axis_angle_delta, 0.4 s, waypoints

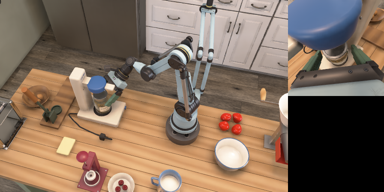R 389 -12 120, 51 59 -62, 76 -65 0, 94. Camera -14 669 1132, 17 -58 -80, -96 -27 -1

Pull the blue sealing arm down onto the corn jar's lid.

position: -4.6 -2.2 5.7; rotation: 0.40 0.41 -0.82 0.5; gripper: 6.5
